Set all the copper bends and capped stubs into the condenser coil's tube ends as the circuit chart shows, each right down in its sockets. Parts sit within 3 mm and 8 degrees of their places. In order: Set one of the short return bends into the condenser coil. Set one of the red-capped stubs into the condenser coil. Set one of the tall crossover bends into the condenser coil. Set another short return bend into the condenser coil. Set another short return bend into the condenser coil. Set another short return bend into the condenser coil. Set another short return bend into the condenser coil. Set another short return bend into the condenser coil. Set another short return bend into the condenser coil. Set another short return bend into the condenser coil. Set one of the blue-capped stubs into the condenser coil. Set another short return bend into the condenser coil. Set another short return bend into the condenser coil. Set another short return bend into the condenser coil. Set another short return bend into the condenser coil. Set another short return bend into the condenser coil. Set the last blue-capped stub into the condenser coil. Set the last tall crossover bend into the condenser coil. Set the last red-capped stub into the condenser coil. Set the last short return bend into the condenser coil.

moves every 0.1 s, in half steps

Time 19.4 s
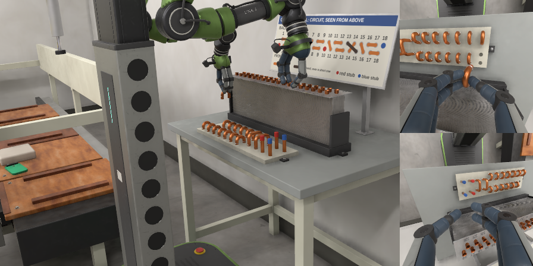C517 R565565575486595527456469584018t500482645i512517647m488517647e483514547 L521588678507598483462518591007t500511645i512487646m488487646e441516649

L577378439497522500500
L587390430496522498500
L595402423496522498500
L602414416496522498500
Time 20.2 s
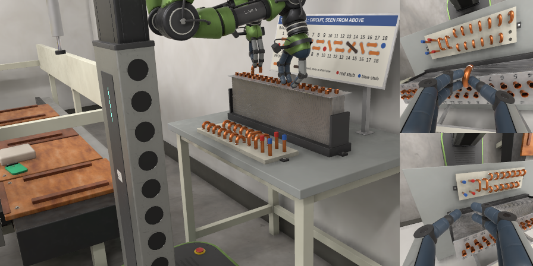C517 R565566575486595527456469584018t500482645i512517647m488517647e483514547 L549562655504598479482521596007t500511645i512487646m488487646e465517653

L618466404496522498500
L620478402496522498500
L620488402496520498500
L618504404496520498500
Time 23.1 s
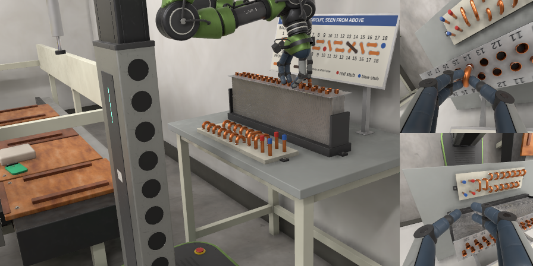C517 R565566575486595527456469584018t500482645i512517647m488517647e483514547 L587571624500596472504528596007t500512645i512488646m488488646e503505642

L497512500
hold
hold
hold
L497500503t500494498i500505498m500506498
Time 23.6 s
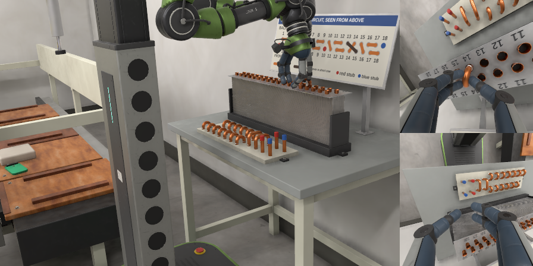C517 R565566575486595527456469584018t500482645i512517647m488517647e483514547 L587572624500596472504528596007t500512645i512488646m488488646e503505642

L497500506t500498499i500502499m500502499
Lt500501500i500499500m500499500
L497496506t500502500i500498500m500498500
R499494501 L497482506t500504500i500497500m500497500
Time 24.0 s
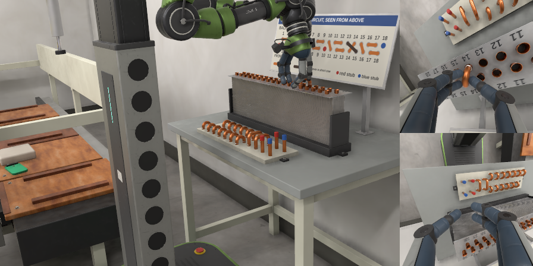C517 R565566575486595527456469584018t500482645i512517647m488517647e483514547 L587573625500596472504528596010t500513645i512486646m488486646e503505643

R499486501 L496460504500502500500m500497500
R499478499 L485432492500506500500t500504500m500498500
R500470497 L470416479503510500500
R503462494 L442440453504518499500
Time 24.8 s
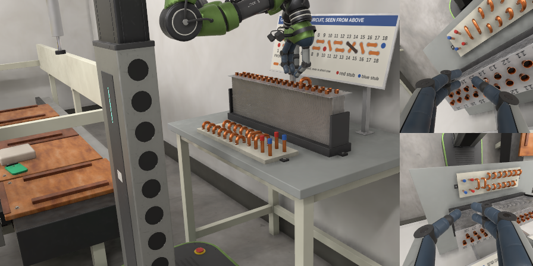C517 R567556572486595528456469584018t500482645i512517647m488517647e486515549 L573566614496597476521525595018t500518645i512483646m488483646e491510640

R541478459 L426614438507536499500
R542496460 L437626447507536499500
R537510463 L444632454506536497500
R528520471 L455638463506534497500
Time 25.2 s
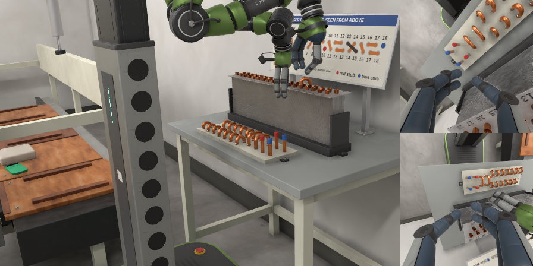C517 R573554567486595528456469584018t500482645i512517647m488517647e491516553 L564582606492598480536521591018t500518645i512483646m488483646e485512638

R521528478 L463640472506532497500
R512530486 L474630481504524496500
R506528492 L483616488
R502522496 L490590493500508497500
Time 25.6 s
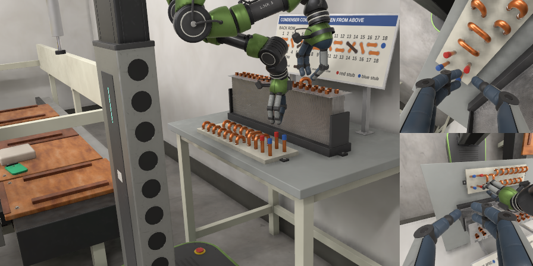C517 R577558563486595528456469584018t500482645i512517647m488517647e492516554 L559603601490598485551518584018t500518645i512483646m488483646e488510634

R500516500 L492568497
R499510501 L493540498
hold
hold
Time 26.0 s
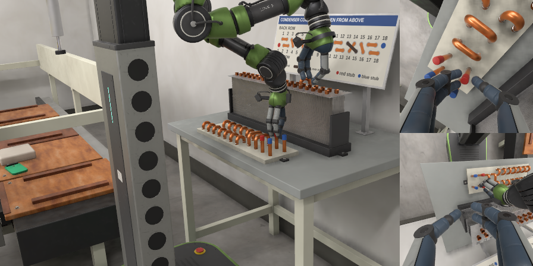C517 R577561563486595528456469584018t500482645i512517647m488517647e492516554 L558614601490598485553518583018t500518645i512483646m488483646e493507631

hold
R497498500
hold
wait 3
L500500500
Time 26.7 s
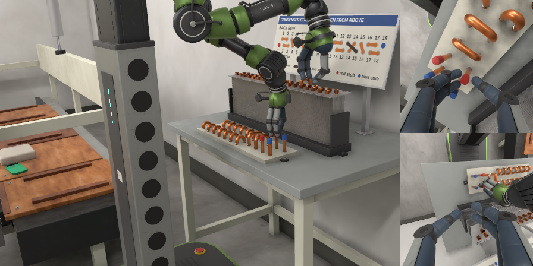C517 R577561563486595527456469584018t500482645i512517647m488517647e492516554 L558614601491598485553517583018t500518645i512483646m488483646e493507631

hold
hold
hold
hold
L496498501500498500500t500495500i500504500m500505500
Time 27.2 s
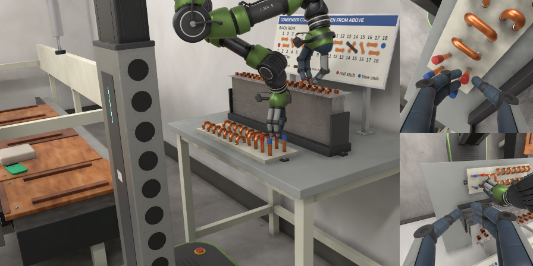C517 R577561563486595527456469584018t500482645i512517647m488517647e492516554 L558614600491598485553517583017t500518645i512484646m488483646e493507631

L494498503
Lt500495500i500504500m500505500
Lt500495500i500504500m500505500
Lt500495500i500504500m500505500
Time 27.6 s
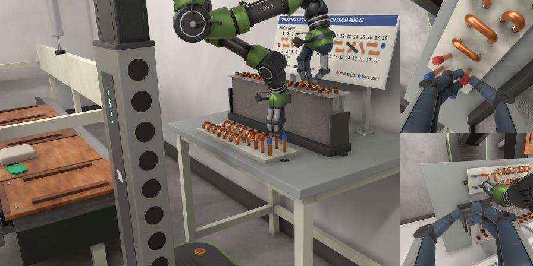C517 R577561563486595527456469584018t500482645i512517647m488517647e492516554 L558614601491598485552517584007t500512646i512488647m488489647e493507631

Lt500499500i500501500m500501500
Lt500496498i500502499m500503499
L497496500t500493496i500505497m500505497
L497480500t500490495i500507497m500508496
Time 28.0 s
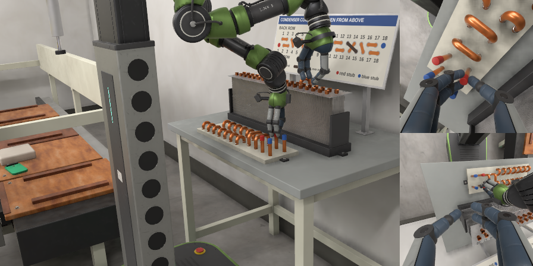C517 R577561563486595527456469584018t500482645i512517647m488517647e492516554 L558614601491598485552517584004t500511645i512489646m488489646e493507631

L497460503
L494428517t500492497i500507498
L489404535
L482388560
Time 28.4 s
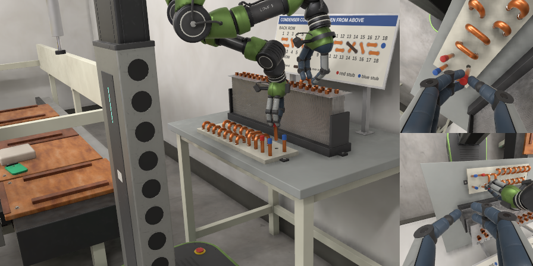C517 R577561563486595528456469584018t500482645i512517647m488517647e492516554 L558606602491599485552517584003t500510645i512489646m488490646e486511636

L479384583
R497498503 L474388601
L473394612
L472402619
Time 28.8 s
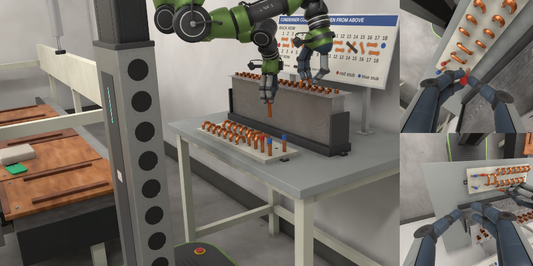C517 R577561563486595528456469584018t500482645i512517647m488517647e492516554 L555588616491598485552518584003t500510645i512489646m488490646e473516645

R497498500 L471408625
L468414630
L468420633
L467424635
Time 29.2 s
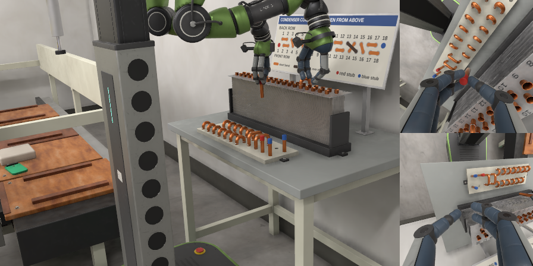C517 R577561563486595528456469584018t500482645i512517647m488517647e492516554 L551573638491598485552518583003t500510645i512489646m488490646e463517651

L467428637
L467432640
L467438640
L467442640
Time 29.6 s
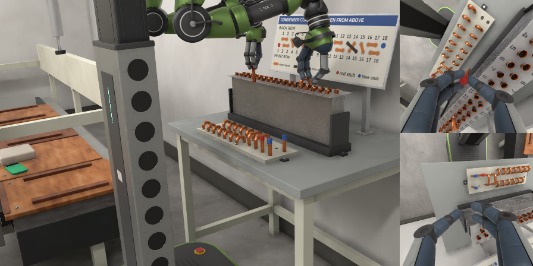C517 R577561563486595527456469584018t500482645i512517647m488517647e492516554 L546563660491598484552518583003t500510645i512489646m488490646e457518653

L467446643
L465450645
L466454646
L465462647
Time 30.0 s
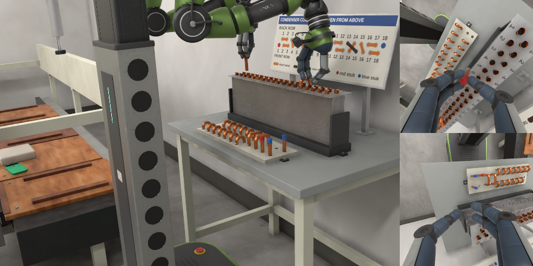C517 R577561563486595527456469584018t500482645i512517647m488517647e492516554 L542555682491598484552518583003t500510645i512489646m488490646e456518653

L465470650501502501500
L465484650
L466500646i500508497m500506498
L471524625
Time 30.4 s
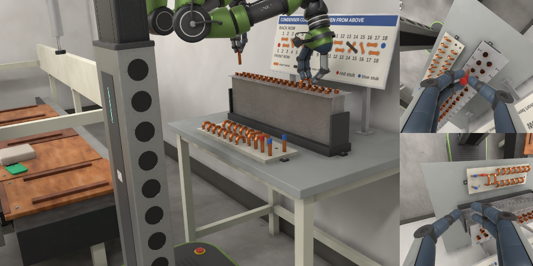C517 R577561563486595527456469584018t500482645i512517647m488517647e492516554 L537553705490598484553519583003t500510645i512489646m488490646e461517656

L477544598
L484552562
L490548534
L495532513501500499500
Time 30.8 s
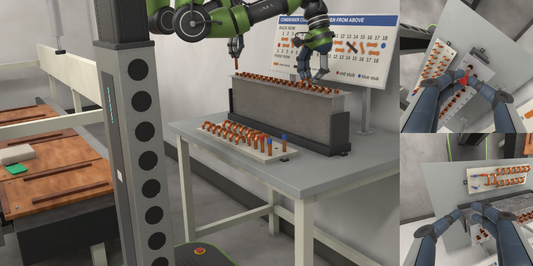C517 R577561563486595527456469584018t500482645i512517647m488517647e492516554 L535561715490598484553519583003t500510645i512489646m488490646e463517658

hold
hold
L499502499
hold
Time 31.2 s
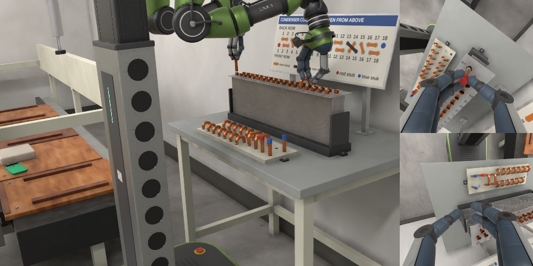C517 R577561563486595527456469584018t500482645i512517647m488517647e492516554 L535562715490598485553518583003t500510645i512489646m488490646e463517658

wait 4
L497498497
hold
hold
hold
L499500499503500503500
L501500499506500503500
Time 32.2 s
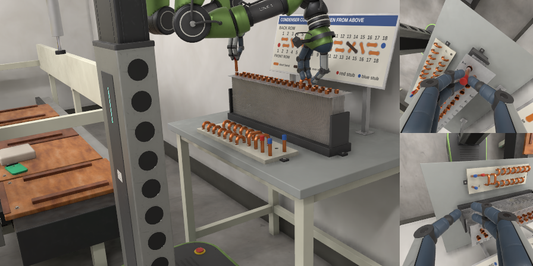C517 R577561563486595527456469584018t500482645i512517647m488517647e492516554 L535562715490598485553518583003t500510645i512489646m488490646e463517658

L501504499506500503500
L501510499
L499514499501500501500
L499516499
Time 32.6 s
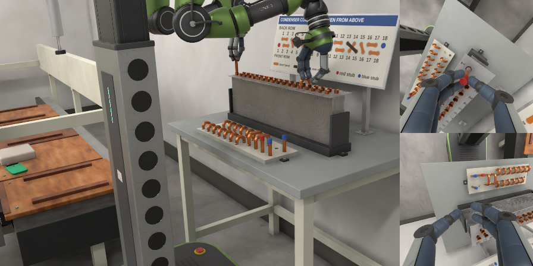C517 R577561563486595527456469584018t500482645i512517647m488517647e492516554 L535563715489599487552517583003t500510645i512489646m488490646e463517658

L499514499
L499512499
hold
hold
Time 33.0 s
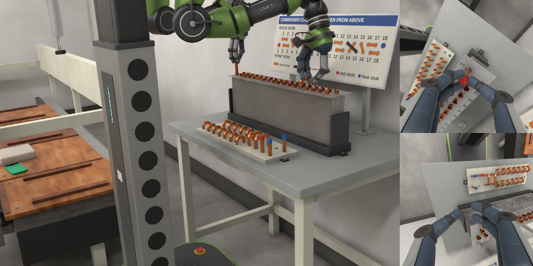C517 R577561563486595527456469584018t500482645i512517647m488517647e492516554 L535566715488598487552517583003t500510645i512489646m488490646e463517658

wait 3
Lt500496499i500504498m500503499
L497498500t500501500i500501500m500501500
Lt500501500i500498500m500498500
R497496500 L497496500t500503500i500497500m500497500
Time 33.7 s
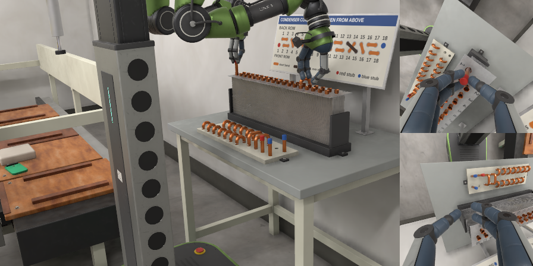C517 R577561563486595527456469584018t500482645i512517647m488517647e492516554 L535566715488598487552517583006t500512645i512488646m488490646e463517658

R497484500 L500482500t500503500i500496500m500496500
R494466505 L497462497500498500500t500505500i500495500m500495500
R482450522499498499500 L485438484500492500500t500504500i500497500
R466442543496498498500 L464430465499486501500
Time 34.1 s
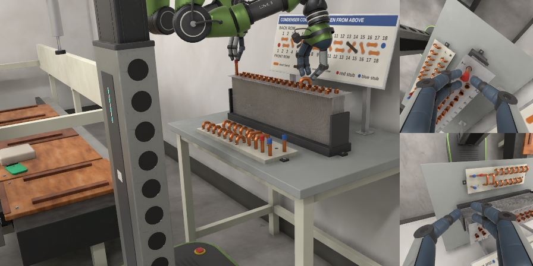C517 R577558564486595527456469584018t500482645i512517647m488517647e492516554 L535563715488598487552517584014t500516645i512484646m488485646e463517658

R445462570492498497500 L441458440496472501500
R429490591490500495500 L423496424494462503500t500501500
R421526600489500494500 L417538416493452501500
R421548600489500494500 L418562418493448501500
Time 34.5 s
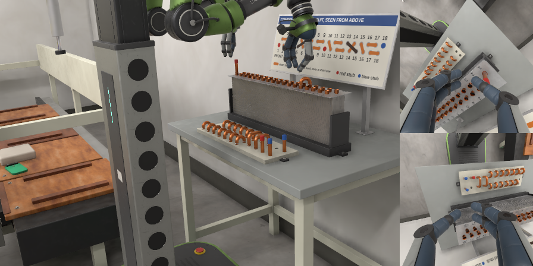C517 R568554576489597522455475586018t500482645i512517647m488517647e488515548 L525558705490598483536519591017t500518645i512483646m488484646e454518651

R424568598488500492500 L424580421493448501500
R430578595488500492500 L428590425492448500500
R433588592488500492500 L430596428492448500500
R435594588489500494500 L433602431493446498500
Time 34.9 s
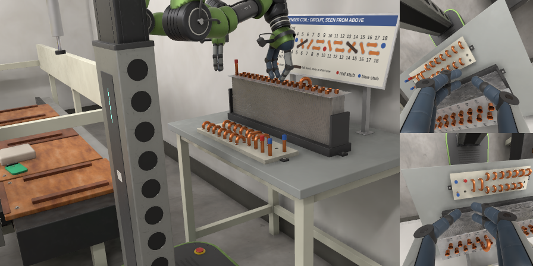C517 R557565592493599515454484587018t500482645i512517647m488517647e491515540 L514571693496597477510523597018t500518645i512483646m488484646e441516644

R436600584489500494500 L437606435493446498500
R439606578489498494500 L438610440493446498500
R444612574489498494500 L444614446493448498500
R447616569489500494500 L448618450494448497500
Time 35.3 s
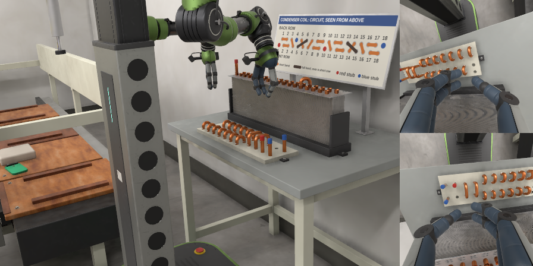C517 R548581604496600508453491588018t500482645i512517647m488517647e499516541 L504588683504596473482527595018t500518645i512483646m488484646e432513639

R454620562489500494500 L456624456494448497500
R461618552489500494500 L462628462496452496500
R470610539 L473622471496464496500
R479598525494500497500 L482612481497476497500
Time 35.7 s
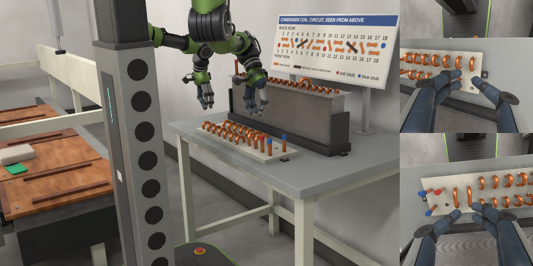C517 R542597612499600502453498588018t500482645i512517647m488517647e506517550 L499605678512596473461530587018t500518645i512483646m488484646e431513639

R488578514 L493590487
R493558507 L497568491
R497534503 L499542493
hold
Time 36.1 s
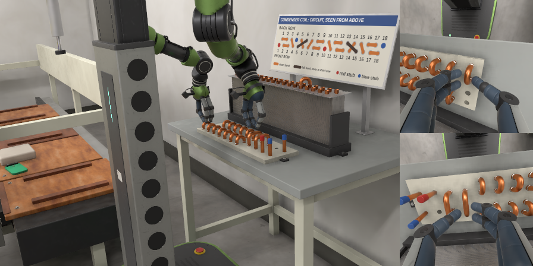C517 R541610615500600500453500588018t500482645i512517647m488517647e508518556 L498620676515595473455531584018t500518645i512483646m488484646e434514641

hold
hold
hold
hold
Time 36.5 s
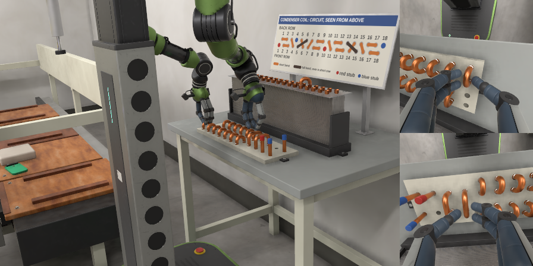C517 R541610615500600500453500588018t500482645i512517647m488517647e508518557 L498621676515595473455531584018t500518645i512483646m488484646e435514641

hold
R500500497
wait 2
R501510499
R503520497 L500500500
R503528497
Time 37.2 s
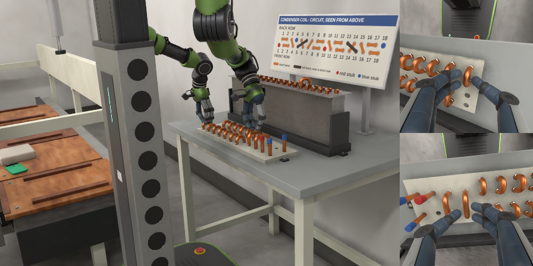C517 R541611615500600500453500588018t500482645i512517647m488517647e508518557 L498621676515595473455531584018t500518645i512483646m488484646e435514641

R500528497
R499522499
R499516499
R499510499
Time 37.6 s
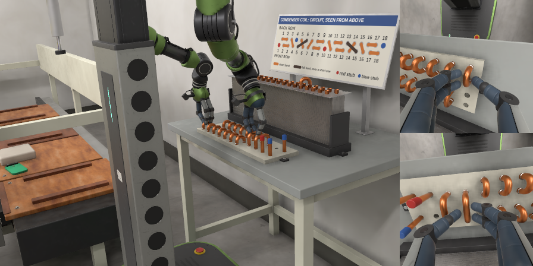C517 R541615615500600500453500588018t500482645i512517647m488517647e509517559 L498621676515595473455531584018t500518645i512483646m488484646e435514641

hold
hold
hold
hold
Rt500505500i500495500m500495500 Lt500496500i500504500m500504500
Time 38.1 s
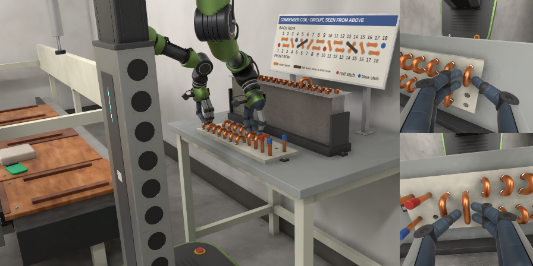C517 R541616615500600500453500588018t500482645i512517647m488517647e509517559 L498621676515595473455531584018t500518645i512483646m488484646e435514641

R497498500
Rt500505500i500495500m500495500 Lt500495500i500504500m500504500
Rt500501500i500495500m500495500 Lt500495500i500505500m500505500
Rt500503499i500497499m500497499 Lt500498500
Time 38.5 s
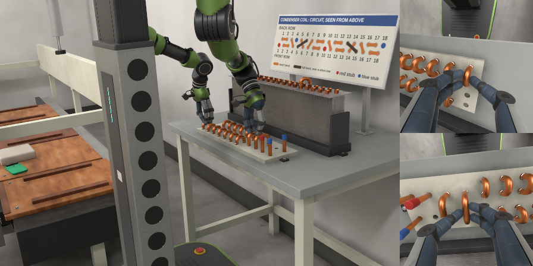C517 R541616615500600500453500588010t500485646i512512647m488512647e509517559 L498621676515595473455531584009t500513646i512487647m488488647e435514641

Rt500507497i500495498m500495498 Li500501499m500501499
Rt500511495i500494497m500494497 Lt500495497i500503498m500503498
R499496499 L499498499t500491496i500506497m500506497
R499482499t500510496i500492497m500492497 L499484499t500491496i500507497m500507497
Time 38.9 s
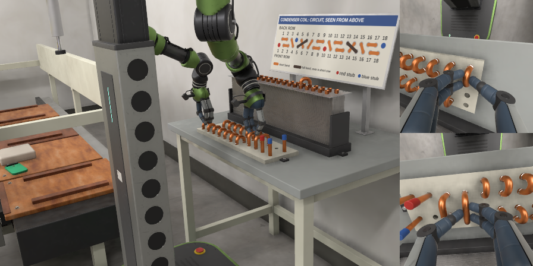C517 R541616615500600500453500588008t500487645i512512647m488512647e509517559 L498621676515595473455531584007t500512645i512488646m488488646e435514641

R501462499 L499466499
R503432500500494500500 L501438499500498500500
R506404500500486500500 L503412500500494500500
R513382502500474500500 L513390505499488499500
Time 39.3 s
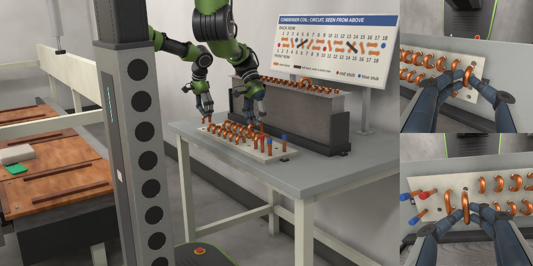C517 R541608615500600500450500587008t500487645i512512647m488512647e508518555 L498614676515595473454531583007t500512645i512488646m488488646e432513640

R520372501500462500500 L521376508497482500500
R530370502500454500500 L531372512496478498500
R538370506500450500500 L540372517496474498500
R548374507500450500500 L552376523496474498500
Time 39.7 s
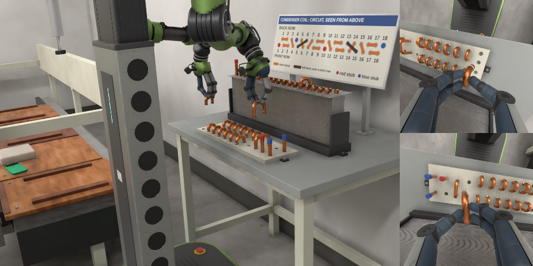C517 R545588616500600501433499574008t500487645i512512647m488512647e505517548 L502595678518595474446532578007t500512645i512488646m488488646e429512638

R556376511500448500500 L563380526497474497500
R566382512500448500500 L572388531497474497500
R575386513500448500500 L579396535497474497500
R584394514500450500500 L588404539496474498500
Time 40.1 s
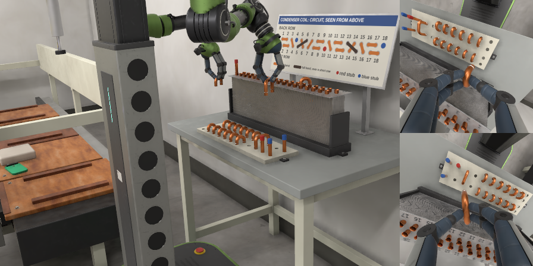C517 R556568618498600501414498550008t500487645i512512647m488512647e504517548 L514575683524594476435534567007t500512645i512488646m488488646e436515642

R590402515499450499500 L595412543497474497500
R600412516499448499500 L603424546497474497500
R608428519500448497500 L609438549500474494500
R615456521501448499500 L611458549499474493500
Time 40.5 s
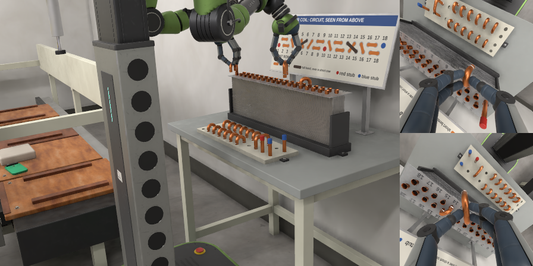C517 R572555620498600500403498525008t500487645i512512647m488512647e507518554 L531564690529593479426536557007t500512645i512488646m488488646e450517650

R614488520501452499500 L610478548499476493500
R593526515501462499500 L592506540497482497500
R566552509500472497500 L571528529497488503500
R535562506 L543540517
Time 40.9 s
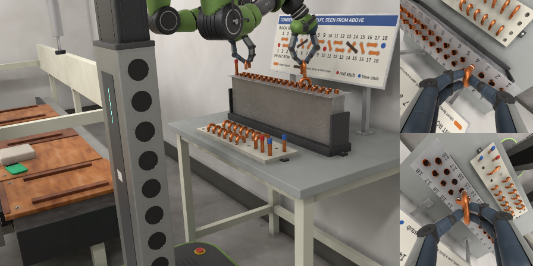C517 R585557623498600500400498506008t500487645i512512647m488512647e512517561 L544564696532593480422538550007t500512645i512488646m488488646e464517657

R514554501 L522538509
R501536499 L506526503
hold
hold
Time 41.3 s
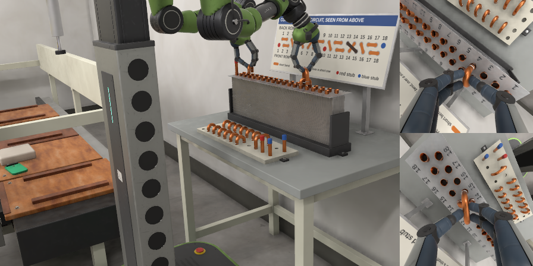C517 R587564623499600500400499503008t500487645i512512647m488512647e512517560 L547569697531593480421537549007t500512645i512488646m488488646e467517659

hold
hold
hold
R500500500501500504500 L501500499501498499500
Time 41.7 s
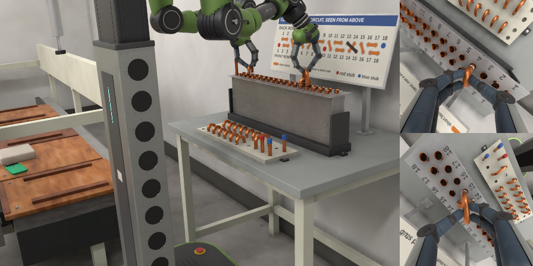C517 R588564623499600500400499503008t500487645i512512647m488512647e512517560 L547569697531593480421537549007t500512645i512488646m488488646e467517659

R500502500503500509500 L501502499503498497500
R501504499 L501504499
R500506500t500508497 L499506499
R500506500 L499506499
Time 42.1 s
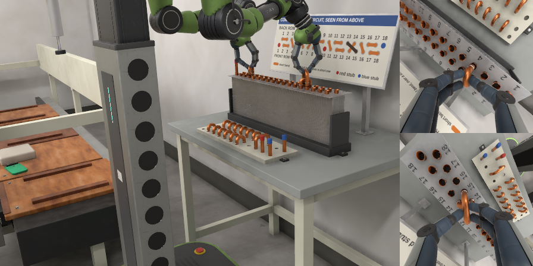C517 R588565623495600501400495503008t500487645i512512647m488512647e513517561 L547570697532593482421537549007t500512645i512488646m488488646e467517659

R499506499 L499508499
R499508499 L499510499
R499512499 L499512499
R499512499 L499512499
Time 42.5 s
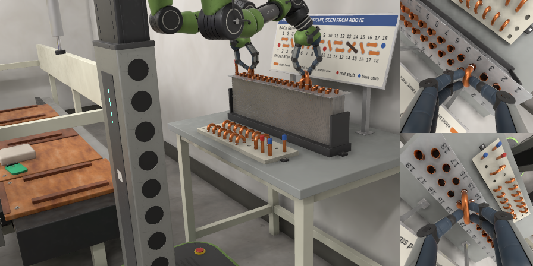C517 R588567623495600501400495503008t500487645i512512647m488512647e513517561 L547572697533593482421537549007t500512645i512488646m488488646e467517659

R499512499 L499512499
R499508499
hold
hold
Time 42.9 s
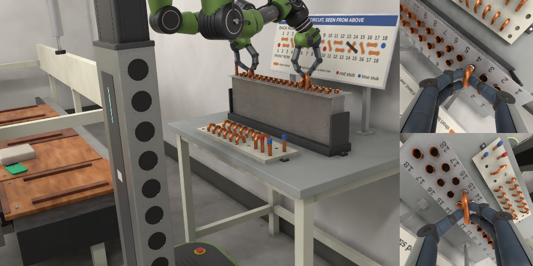C517 R588568623495600501400495503008t500487645i512512647m488512647e513517561 L547573697533593482421537549007t500512644i512488646m488488646e467517659

hold
R501500499t500504499i500496499m500496499 L497500500t500496499i500504499m500504499
R504500499t500499500i500499500m500499500 L496500501t500501500i500501500m500501500
Rt500498500i500502500m500501500 Lt500502500i500499500m500499500
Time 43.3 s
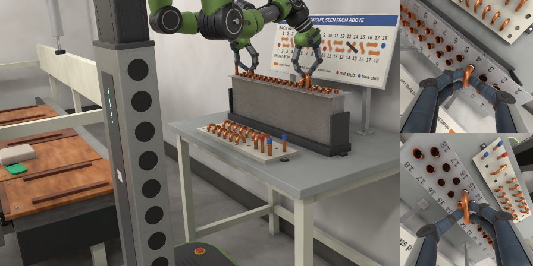C517 R588568623495600501400495503009t500486645i512512647m488512647e513517561 L547573697533593482421537549008t500513645i512487646m488487646e466517659

R501498499t500498500i500503500m500503500 L496498501t500503500i500497500m500497500
R499482499t500498500i500503500m500504500 L494486500
R496460498 L492468500
R480432499501506501500i500502500 L483446494t500502500m500498500
